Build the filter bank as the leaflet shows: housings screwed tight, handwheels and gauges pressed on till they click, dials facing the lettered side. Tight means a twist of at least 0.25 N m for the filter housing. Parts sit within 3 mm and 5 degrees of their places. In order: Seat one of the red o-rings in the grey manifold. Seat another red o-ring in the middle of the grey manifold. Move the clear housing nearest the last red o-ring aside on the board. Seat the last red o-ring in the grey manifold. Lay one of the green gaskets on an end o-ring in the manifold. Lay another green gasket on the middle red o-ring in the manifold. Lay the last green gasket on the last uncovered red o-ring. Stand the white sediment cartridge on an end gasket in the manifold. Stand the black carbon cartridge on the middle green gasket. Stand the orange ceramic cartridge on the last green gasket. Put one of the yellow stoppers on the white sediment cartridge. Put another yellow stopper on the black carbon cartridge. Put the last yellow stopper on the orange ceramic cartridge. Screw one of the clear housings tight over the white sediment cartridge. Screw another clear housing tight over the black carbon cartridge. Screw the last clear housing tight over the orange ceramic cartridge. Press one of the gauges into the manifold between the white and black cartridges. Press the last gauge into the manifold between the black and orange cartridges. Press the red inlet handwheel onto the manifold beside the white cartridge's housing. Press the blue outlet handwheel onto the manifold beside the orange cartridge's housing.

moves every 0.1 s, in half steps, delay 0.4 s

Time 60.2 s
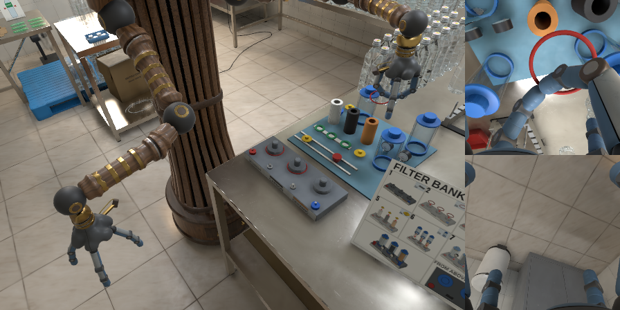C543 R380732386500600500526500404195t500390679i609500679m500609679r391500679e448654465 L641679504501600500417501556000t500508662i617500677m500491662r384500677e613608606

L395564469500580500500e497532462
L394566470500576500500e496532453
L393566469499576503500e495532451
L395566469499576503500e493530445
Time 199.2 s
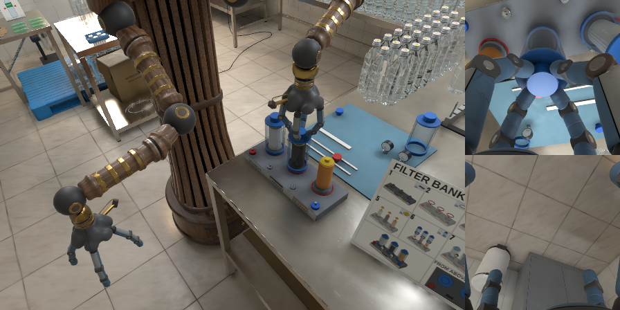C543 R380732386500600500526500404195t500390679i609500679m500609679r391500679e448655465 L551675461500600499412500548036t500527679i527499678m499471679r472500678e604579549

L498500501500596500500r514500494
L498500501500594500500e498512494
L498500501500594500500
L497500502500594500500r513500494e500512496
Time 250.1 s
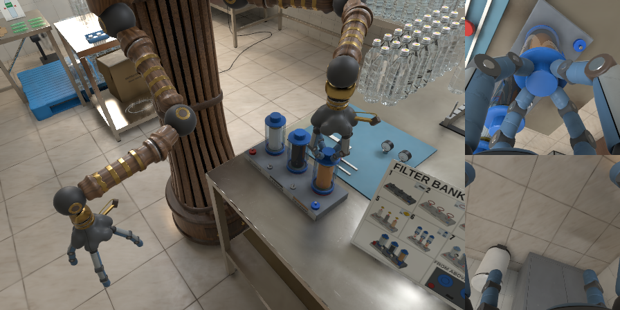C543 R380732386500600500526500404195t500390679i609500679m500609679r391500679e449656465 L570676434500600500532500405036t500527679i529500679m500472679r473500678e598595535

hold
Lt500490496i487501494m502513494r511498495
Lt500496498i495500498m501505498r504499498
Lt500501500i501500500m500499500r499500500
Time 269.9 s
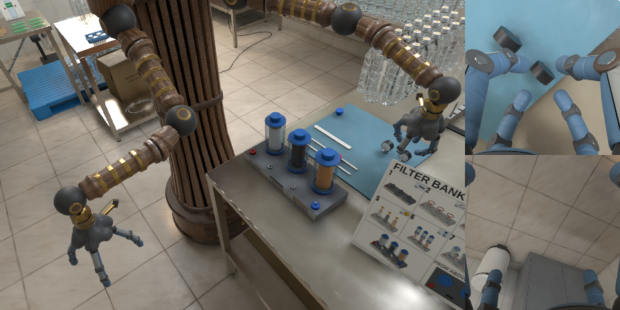C543 R381732386500600500526500404195t500390679i609500679m500609679r391500679e449657465 L655706467503597523582485556052t500536679i535500678m500464679r464500679e599612538

L496496500499500498500
L493500500
L492508498499498498500
L492516498
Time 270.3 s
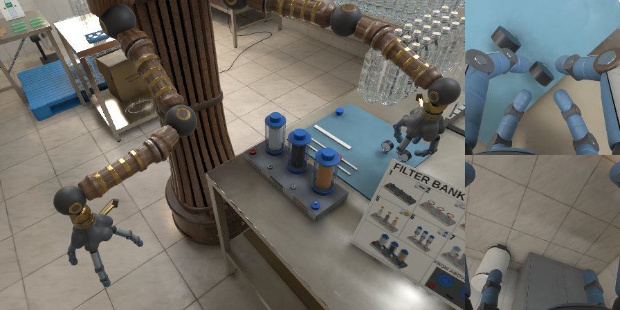C543 R380732386500600500526500404195t500390679i609500679m500609679r391500679e449657465 L655706466504597523582484555052t500536679i535500678m500464679r464500679e599612538

L496522500
L497526502
L495528503
L495524503
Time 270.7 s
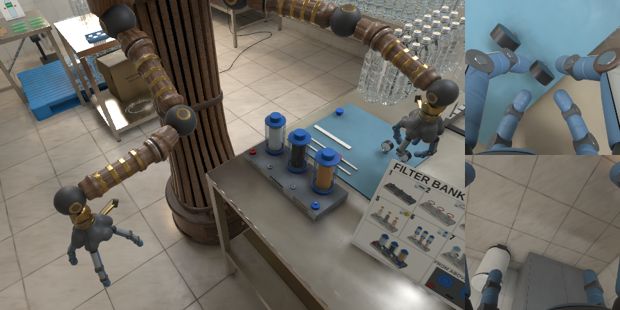C543 R380732386500600500526500404195t500390679i609500679m500609679r391500679e449657465 L655708466504597522581484556052t500536679i535500678m500464679r464500679e599613538

L497520502
L495512503
hold
hold
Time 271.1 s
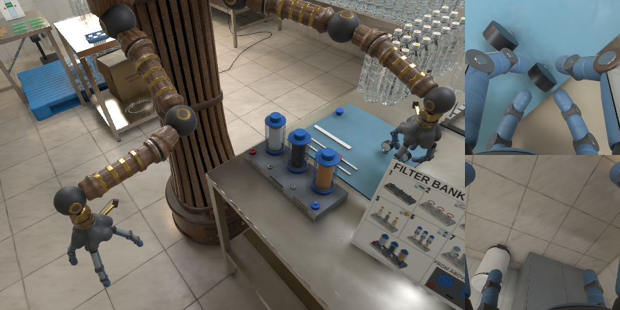C543 R380732386500600500526500404195t500390679i609500679m500609679r391500679e449657465 L655714466504597522581484556052t500536679i535500678m500464679r464500679e597617536

hold
hold
hold
L495494503
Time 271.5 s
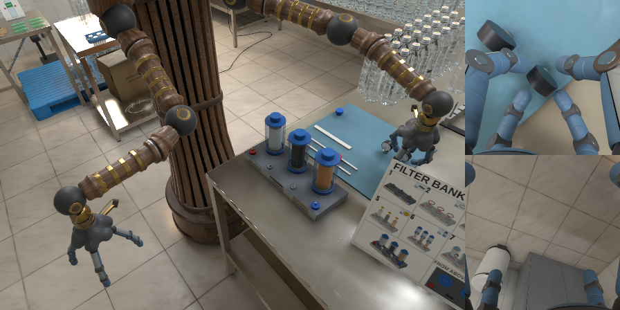C543 R380732386500600500526500404195t500390679i609500679m500609679r391500679e449657465 L655717465504597522581484556052t500536679i535500678m500464679r464500679e595619535

hold
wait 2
L495498503
hold
L495498503
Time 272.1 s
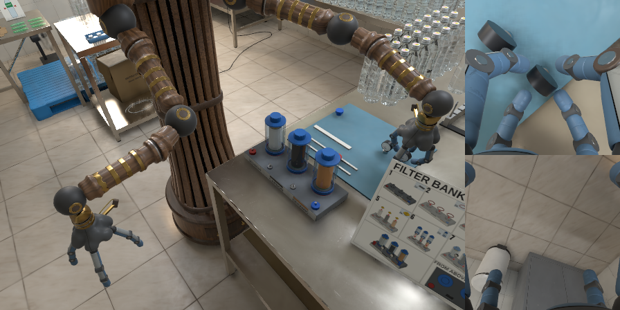C543 R380732386500600500526500404195t500390679i609500679m500609679r391500679e449657465 L655716466504597522581484556052t500536679i535500678m500464679r464500679e596619535

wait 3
Lt500495500i495500500m500505500r506500500
Lt500490500i490500500m500511500r512500500
Lt500489500i489500500m500512500r513500500
Lt500488500i488500500m500512500r513500499
Lt500488500i500500499m500513499r500500498
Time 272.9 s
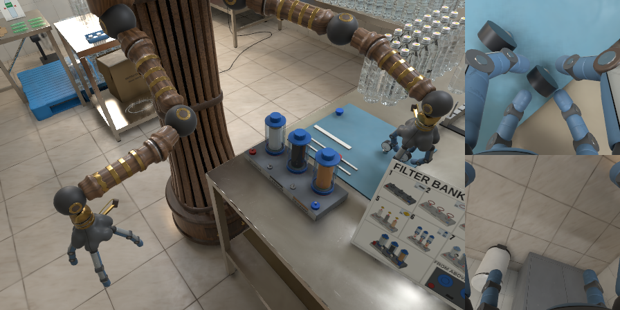C543 R380732386500600500526500404195t500390679i609500679m500609679r391500679e449657465 L654717466504597522581484556052t500536679i535500678m500465679r464500679e596619535

Lt500497499i494500497m500502498r507500496
Lt500498496i485500492m500508494r517500492
Lt500492492i474500487m500515489r527500487
Lt500486490i467500481m500522485r533500481
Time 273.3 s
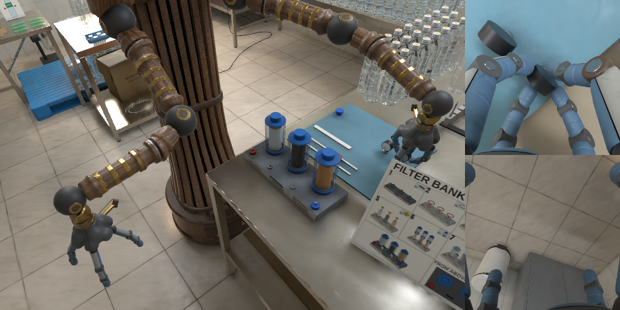C543 R380732386500600500526500404195t500390679i609500679m500609679r391500679e449657465 L654716466504597522581484556025t500522679i529500681m500478679r472500681e596619535

Lt500487492m500519488r533500481
L495486503t500488493m500518489
L495468503i468500482m500517489
L492446503e506470501
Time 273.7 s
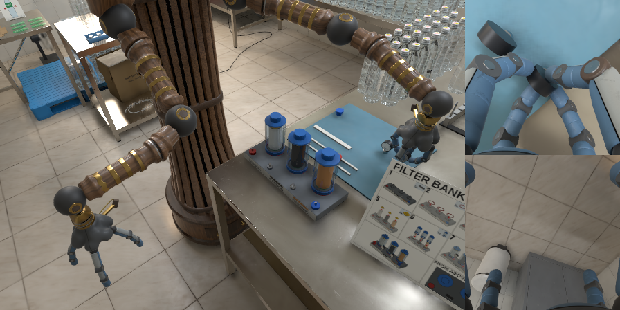C543 R381732386500600500526500404195t500390679i609500679m500609679r391500679e449657465 L654717466504597522581484556014t500518676i528500679m500485675r474500680e596619535

L485428502e511454507
L468416502t500489494e517452523
L443412500e519452530
L422418500e517450527
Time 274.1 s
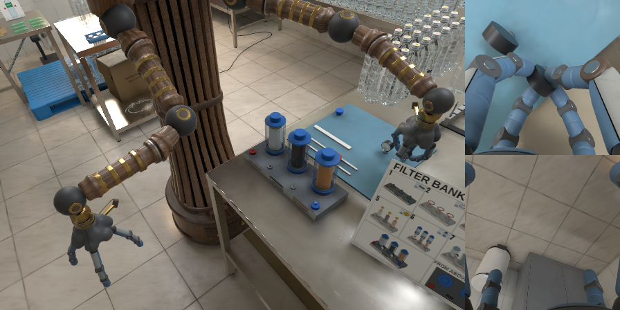C543 R381732386500600500526500404195t500390679i609500679m500609679r391500679e449657465 L654713466504597522581484556013t500517675i528500679m500485675r474501679e597617537

L405426499e512456523
Re496502498 L393434499e508462516
L383440499e503464508
L377442497e499468498
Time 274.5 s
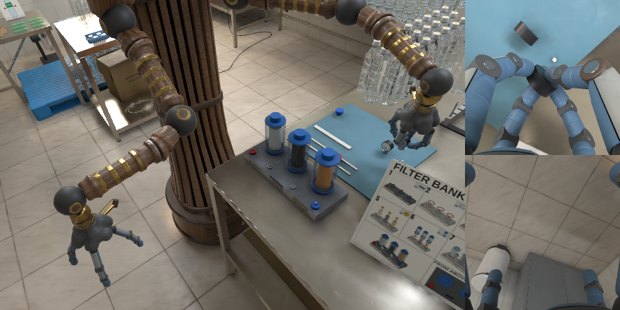C543 R381732386500600500526500404195t500390679i609500679m500609679r391500679e449657465 L646695465505598522581483556013t500518676i528500679m500485675r474501679e603605545

L379444499e496472493
L379446499i468501481r533499480e494476490
L379444499e490474480
L377444497e487474475
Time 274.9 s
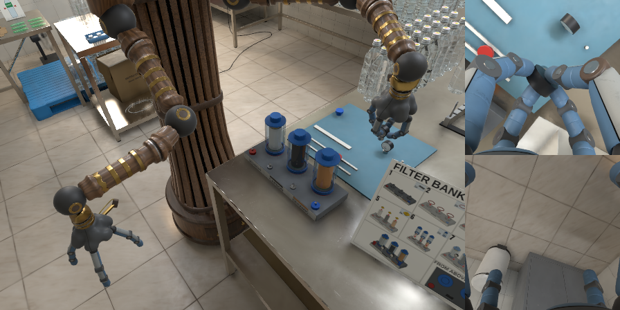C543 R380732386500600500526500404195t500390679i609500679m500609679r391500679e449657465 L622682465506598521581483556013t500517676i528500679m500485675r474501679e607594552

L377446497e483474470
L376452498t500490494m500516490e480480461
L373454498e478482457
L370464497e474486452
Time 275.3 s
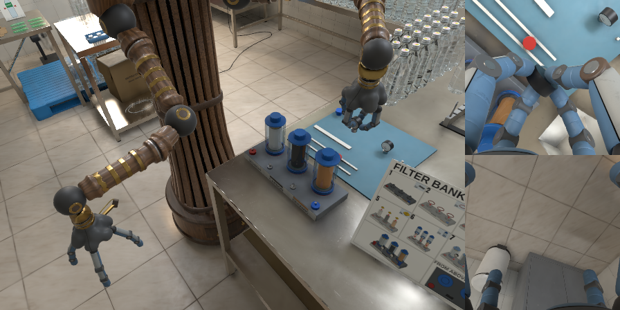C543 R381732386500600500526500404195t500390679i609500679m500609679r391500679e449657465 L596670465506598521581483556013t500517676i528500679m500485675r474500679e606587553

L370476497501502502500e470492446
L375494497e468500442
L383510499e468510442
L396528500i467500481r534500479e469522444
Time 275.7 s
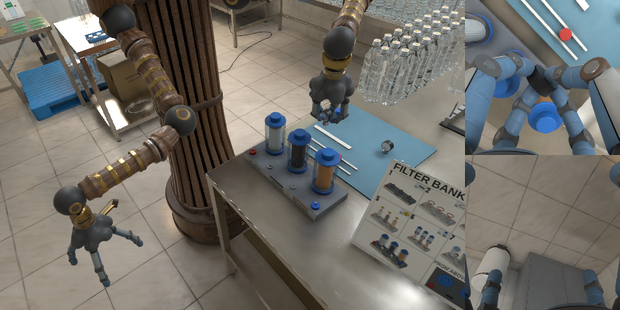C543 R380732386500600500526500404195t500390679i609500679m500609679r391500679e449657465 L566659464505598521581483556013t500518676i528500679m500485675r474500679e602579545

L413548501e472534449
L429564500e476544454
L443576500e480552461
L457586503e486558471
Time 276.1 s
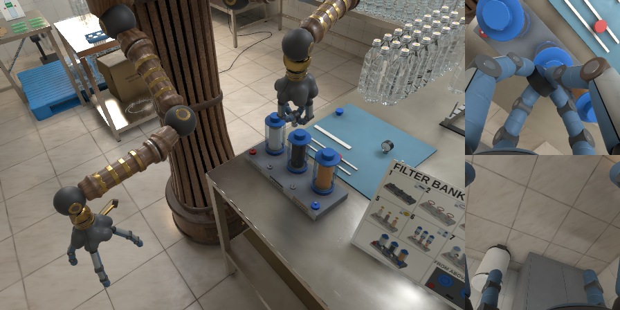C543 R380732386500600500526500404195t500390679i609500679m500609679r391500679e449657465 L543660463506597522582483555013t500518676i528500679m500485675r474500679e597578536

L471590502e488558477
L479590501e487558480
L489588502498500501500e490554485
L494576502
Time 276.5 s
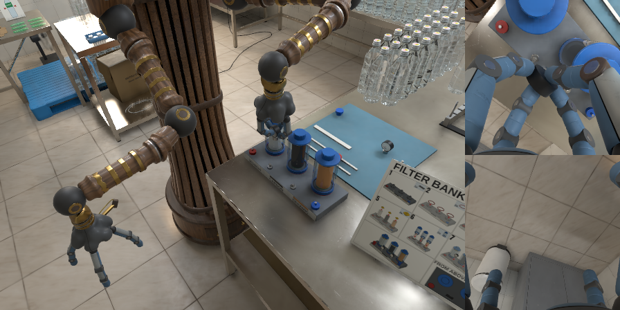C543 R380732386500600500526500404195t500390679i609500679m500609679r391500679e449657465 L529676463505597522582483555013t500518676i528500679m500485675r474500679e591586527

L498560504t500491495m500515491
L499536503
L499516503
hold
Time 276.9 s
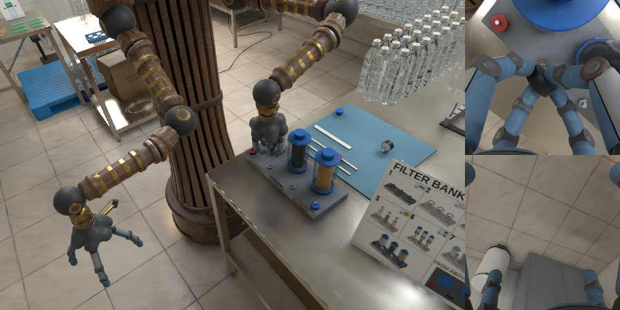C543 R380732386500600500526500404195t500390679i609500679m500609679r391500679e449657465 L525696462505597523582483555013t500518676i528500679m500485675r474500679e589598522

hold
hold
hold
Li466501480r535500478
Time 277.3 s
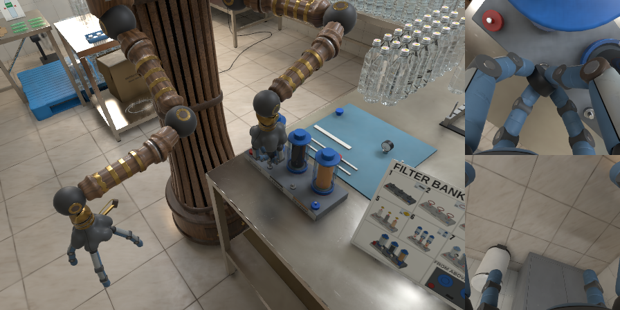C543 R380732386500600500526500404195t500390679i609500679m500609679r391500679e449657465 L525703462505597522582483555013t500518676i528500679m500485675r474500679e588604522

L502498503
L504500502
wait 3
L498498501497500499500
L498500501493498500500m500514492r535501478
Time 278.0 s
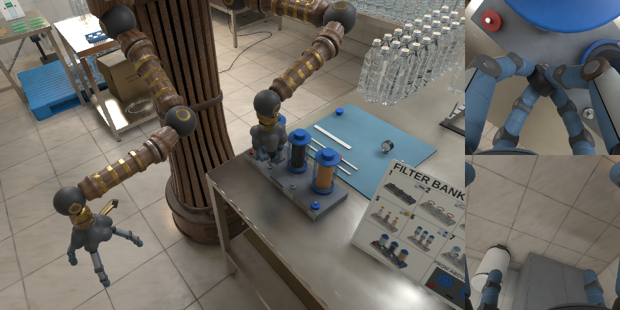C543 R380732386500600500526500404195t500390679i609500679m500609679r391500679e449657465 L525703462505597522582484555013t500518676i528501679m500485675r474500679e588604522

L499502503491498501500
L499506503
L499508503498500501500
L498510501
L500510500e494506494
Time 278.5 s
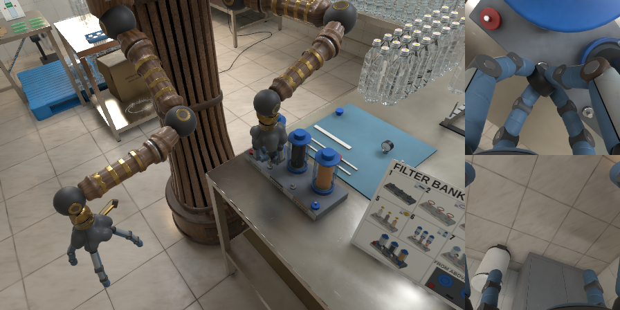C543 R380732386500600500526500404195t500390679i609500679m500609679r391500679e449657465 L525703462505598520581485556013t500518676i528501679m500485675r474501679e589604523

L501494502e500502500
hold
hold
hold
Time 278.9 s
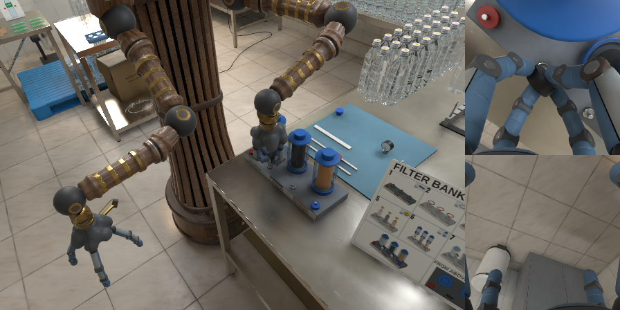C543 R380732386500600500526500404195t500390679i609500679m500609679r391500679e449657465 L525705462504598517581487557013t500518676i528501679m500486675r474501679e590606524

hold
Lt500492495i466500479m500513492r536500477
hold
L500502500
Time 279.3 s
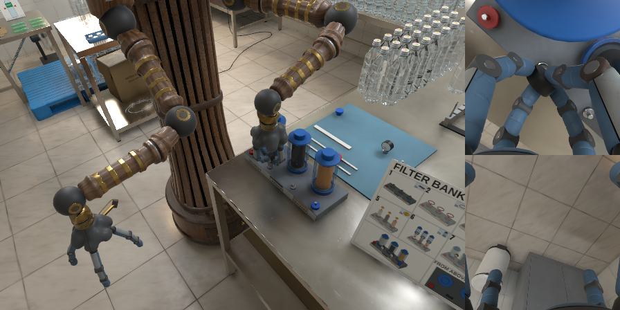C543 R380732386500600500526500404195t500390679i609500679m500609679r391500679e449658465 L525705462504598517581487557013t500518676i528501679m500486675r474501679e590606524

L500504500
L499506503
L499506503
L500504500t500492496
L500502500
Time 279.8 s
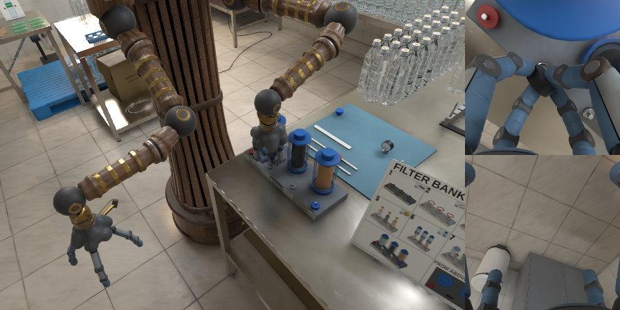C543 R380732386500600500526500404195t500390679i609500679m500609679r391500679e449658465 L525705462504598518581487557013t500518676i528501679m500486675r474501679e590606524

L501502502i465500479
L501504502m500512493
Lr536501476
L499504503
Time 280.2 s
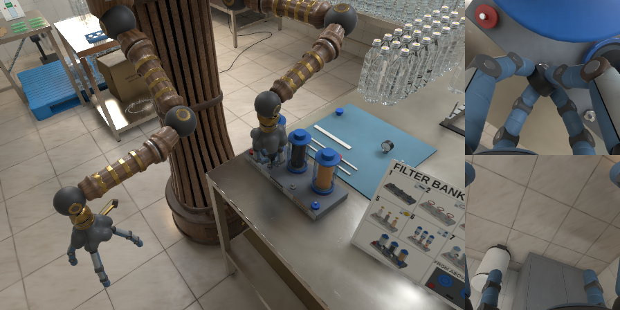C543 R380732386500600500526500404195t500390679i609500679m500609679r391500679e449658465 L525707462504598518581487557013t500518676i528501679m500486675r474501679e590607524

hold
L500502500
L501500502
L499500503
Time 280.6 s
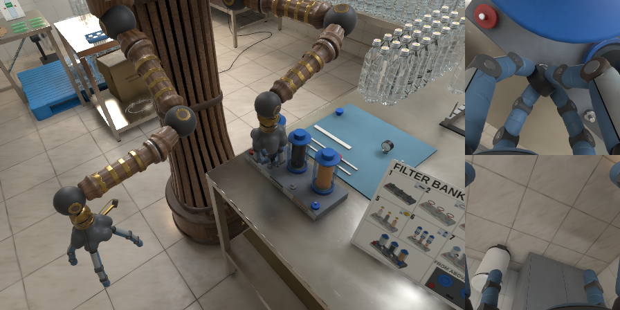C543 R380732386500600500526500404195t500390679i609500679m500609679r391500679e449658465 L525707462504598518581487557013t500518676i528501679m500486675r474501679e590607524

L499500503
L502498503
hold
L501498502r537500476
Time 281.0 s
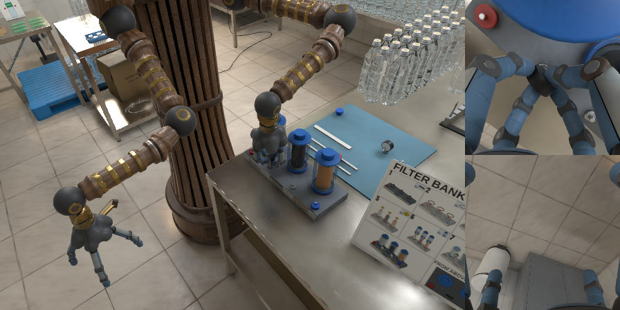C543 R380732386500600500526500404195t500390679i609500679m500609679r391500679e449658465 L525707462504598518581487557013t500518676i528501679m500486675r474501679e590607524

L500496500t501492496m500511494
L502498499t501492496
L500502500t501492496
L500504500t501492496i465500478
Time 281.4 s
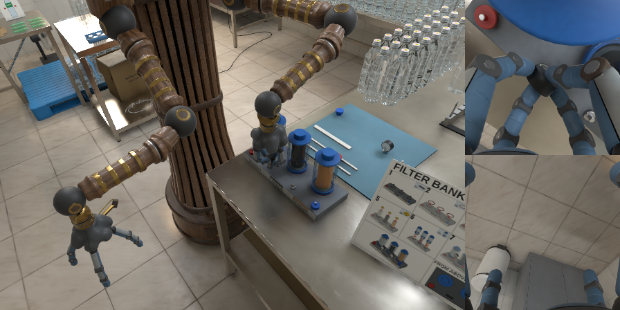C543 R380732386500600500526500404195t500390679i609500679m500609679r391500679e449658465 L525707462504598518581487557013t500518676i528501679m500486675r474501679e590607524

L501506502t501492496
Lt501492496
L501506502t501493496
Lt501493496
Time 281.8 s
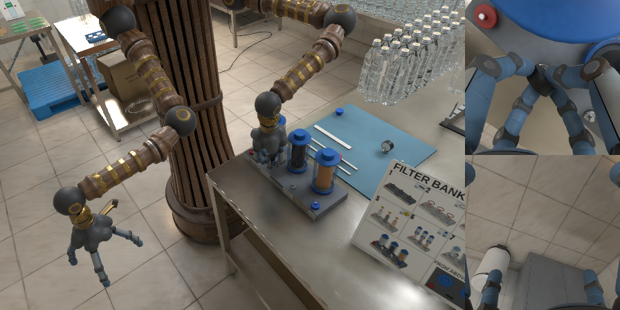C543 R380732386500600500526500404195t500390679i609500679m500609679r391500679e449658465 L525707462504598518581487557013t500518676i528501679m500486675r474501679e590607524

L500506504t501493496
hold
L499504503
hold
hold
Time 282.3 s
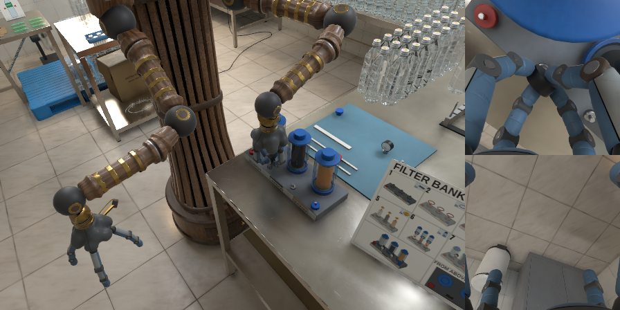C543 R380732386500600500526500404195t500390679i609500679m500609679r391500679e449658465 L525707462504598518581487557013t500518676i528501679m500486675r474501679e590608524

L501502502t501493496r537501475
L498500501t501493496
Lt501493496
L499502503t501493496
L499504503t501493496m500510494
Lt501493496
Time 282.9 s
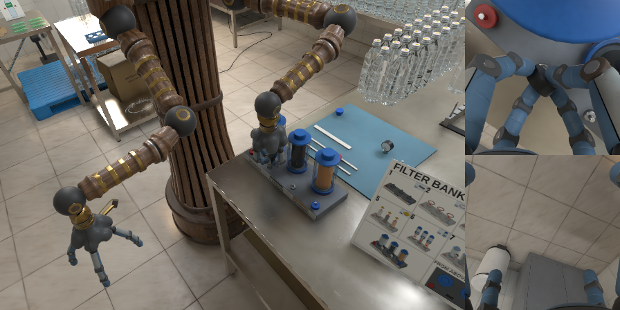C543 R380732386500600500526500404195t500390679i609500679m500609679r391500679e449658465 L525707462504598518581487557013t500518676i528501679m500486675r474501679e590608524

L499506503t501493496
L498504501t501493497
L497502502t501493497
Lt501493497m500509495
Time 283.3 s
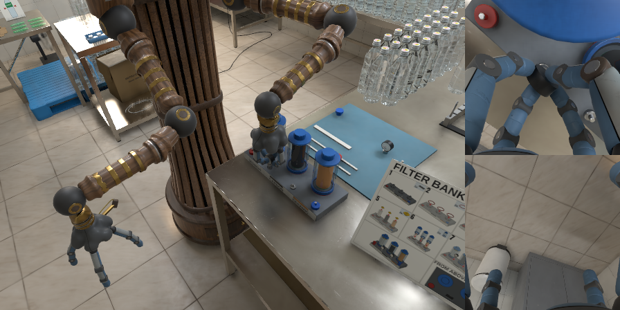C543 R380732386500600500526500404195t500390679i609500679m500609679r391500679e449658465 L525707462504598518581487557013t500519676i528501679m500486675r474501679e590608524

Lt501492496
Lt501492496
L499504503t501492496
L498504504t501493496r538500475
L496502505t501493496
L499500503t501493496
L499502503t501493496
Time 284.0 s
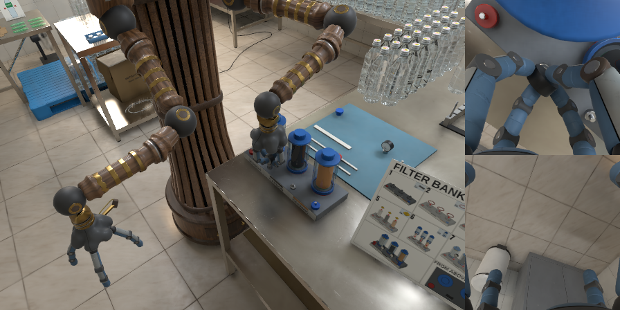C543 R380732386500600500526500404195t500390679i609500679m500609679r391500679e449658465 L525707462504598518581486557013t500519676i528501679m500486675r474502679e590608524

L498504501t501493496
Lt501493496
L499506503t501493496
L498506504t501493496
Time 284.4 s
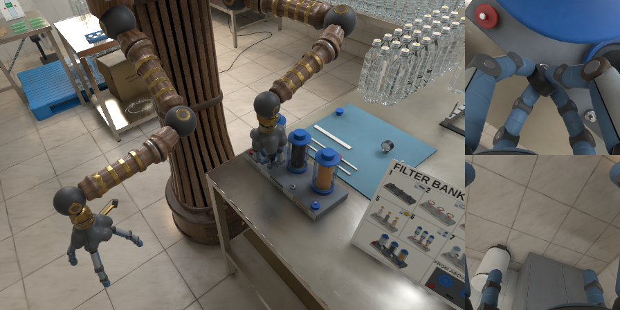C543 R380732386500600500526500404195t500390679i609500679m500609679r391500679e449658465 L525707462504598517581487557013t500518676i528501679m500486675r474501679e590608524

L499502506t501493497
L500502504t501493497
Lt501493497
L499504503t501493496i464500478
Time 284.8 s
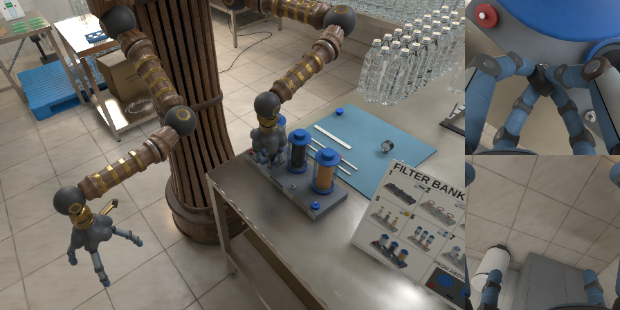C543 R380732386500600500526500404195t500390679i609500679m500609679r391500679e449658465 L525707462504598518581487557013t500519676i528501679m500486675r474501679e590608524

L499506503t501493496
Lt501493496
L499504506t501493497m500509496
L502502506t501493497
L502504503t501493497
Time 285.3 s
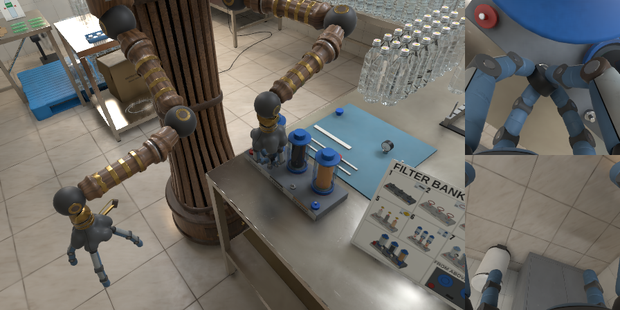C543 R380732386500600500526500404195t500390679i609500679m500609679r391500679e449658465 L525707462504598517581487557013t500518676i528501679m500486675r474501679e590608524

Lt501493496
Lt501493496i464501478
Lt501493496
L500504504t501493496
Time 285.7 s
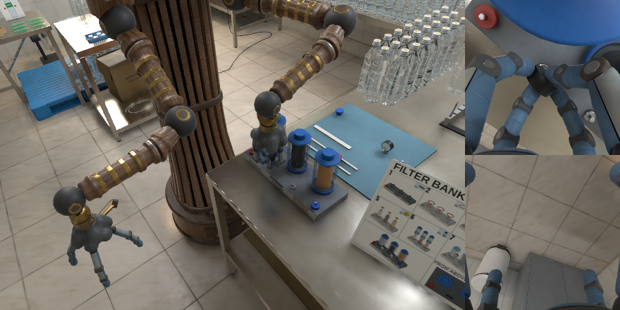C543 R380732386500600500526500404195t500390679i609500679m500609679r391500679e449658465 L525707462504598517581487557013t500518676i528501679m500486675r474501679e590608524

L502502506t501493496
L505500504t501493496
L503502505t501493496
L504500502t501493496
L502500503t501493496
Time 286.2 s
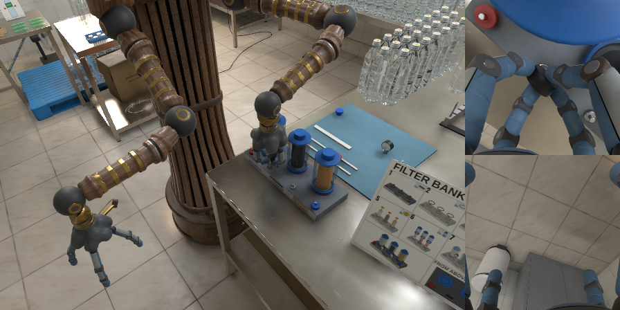C543 R380732386500600500526500404195t500390679i609500679m500609679r391500679e449658465 L525707462504598517581487557013t500518676i528501679m500486675r474501679e590608524

L499502503t501493497
Lt501493497
L500504504t501493496i464500478
Lt501493496m500508495
L502506503t501493496
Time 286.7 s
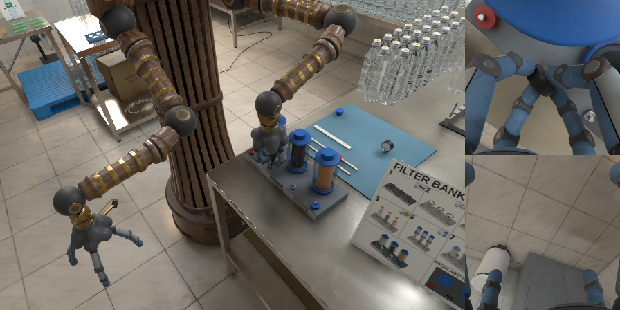C543 R380732386500600500526500404195t500390679i609500679m500609679r391500679e449658465 L525707462504598517581487557013t500519676i528501679m501486675r474501679e590608525

L503504501t501493496
L503502501t501493497
L503502501t501493497
L503500498t501493497
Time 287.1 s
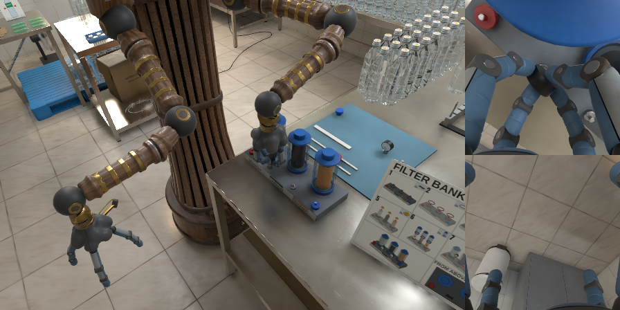C543 R380732386500600500526500404195t500390679i609500679m500609679r391500679e449658465 L525707462504598517581487557013t500518676i528501679m501486675r474501679e590608525

L502498499t501493496r538501475
L498500501t501493496
L499502503t501493496
L499504503t501493497
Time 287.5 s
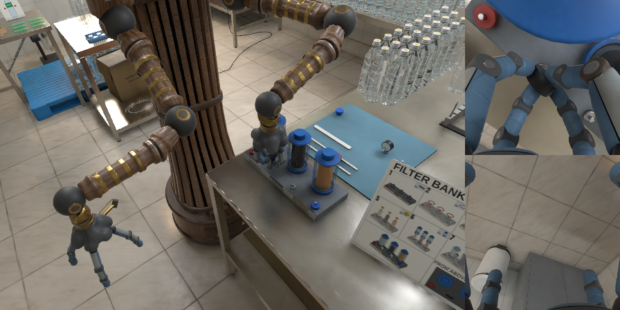C543 R380732386500600500526500404195t500390679i609500679m500609679r391500679e449658465 L526707462504598518581487557013t500518676i528501679m501486675r474501679e590608524

L499506503t501493497
Lt501493496r538502475
L500504500t501493496
L499502498t501493496m499508496
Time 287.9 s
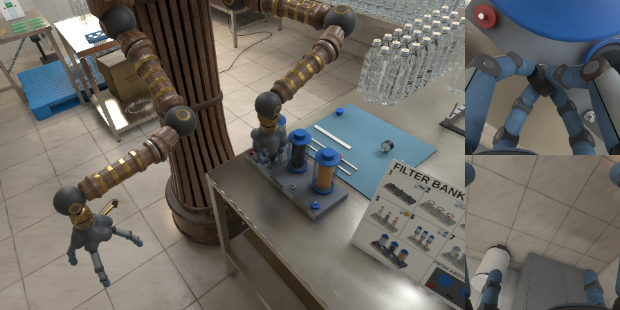C543 R380732386500600500526500404195t500390679i609500679m500609679r391500679e449658465 L525707462504598518581487557013t500518676i528501679m501486675r474501679e590609524

L497502499t501493496i464499478
L497500499t501493496
Lt501493496
L498500501t501493496m500508496
L498502504t501493496
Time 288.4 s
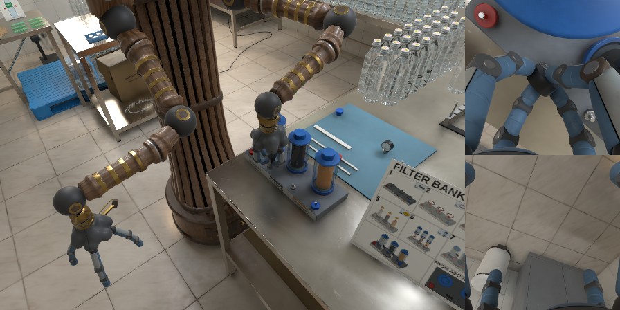C543 R380732386500600500526500404195t500390679i609500679m500609679r391500679e449658465 L525707462504598518581487557013t500518676i528502679m501486675r474501679e590609524

L498504504t501493496
Lt501493496
Lt501493496
L497504502t501493496
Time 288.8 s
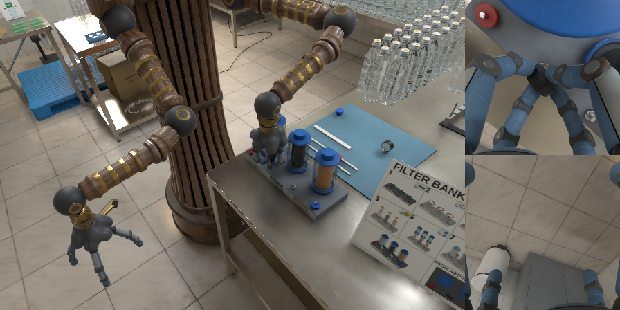C543 R380732386500600500526500404195t500390679i609500679m500609679r391500679e449658465 L525707462504598518581486557013t500518676i528501679m500486675r474502679e589609524

L495502503t501493496
Lt501493496m500507496
L496500505t501492496
L497498507t501493496r538500474
L497500507t501493496i464500477
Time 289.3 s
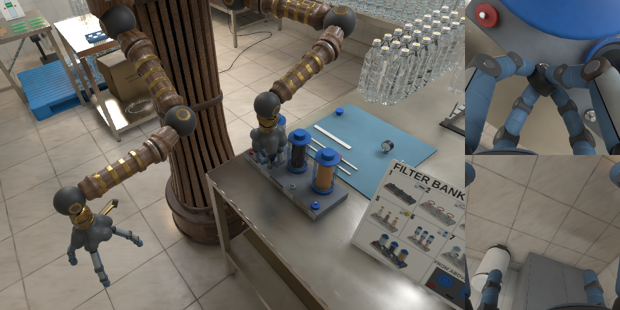C543 R380732386500600500526500404195t500390679i609500679m500609679r391500679e449658465 L525707462504598518581487557013t500519676i528501679m500486675r474502679e589609524

L497498507t501493496
L497498507t501493496
L497500507t501493497r538499475
L497504507t501493497i464501477
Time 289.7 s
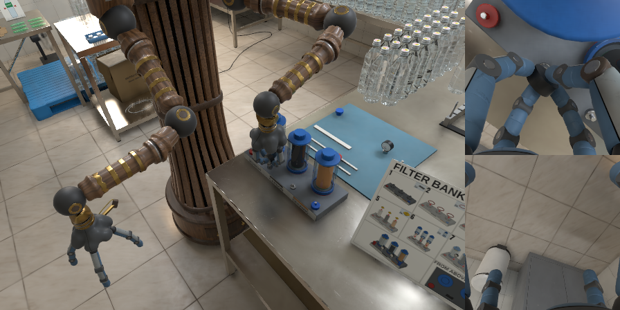C543 R380732386500600500526500404195t500390679i609500679m500609679r391500679e449658465 L525707462504598517581486557013t500519676i528501679m500486675r474502679e590609524

L496506505t501493496
L498506504t501493496
L498506504t501493496
L498506504t501493496
